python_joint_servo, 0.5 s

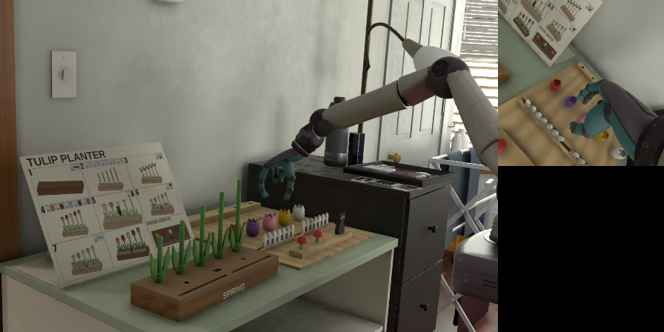R joints 33 53 35 69 -5 35 -31, 713 -66 136, -3 8 -100, 95 33 -1, 47, tips 15 16 124, 24 77 125, 6 77 125, -10 40 66, -21 39 60. Torso joints 613. Base. Camera -197 1248 495, 60 -78 -17, -79 -61 5
arm.servo_j([0.571, 0.921, 0.611, 1.205, -0.090, 0.602, -0.537])
arm.gripper.move(0.047)
arm.move_thumb(0.015, 0.016, 0.124)
arm.move_index(0.024, 0.077, 0.125)
arm.move_middle(0.006, 0.077, 0.125)
arm.move_ring(-0.010, 0.040, 0.066)
arm.move_little(-0.021, 0.039, 0.060)
torso.move(0.613)
base.move(0.000, 0.000, 0.000)

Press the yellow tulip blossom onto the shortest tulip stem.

arm.servo_j([0.521, 1.081, 0.410, 0.923, -0.125, 0.581, -0.388])
arm.gripper.move(0.046)
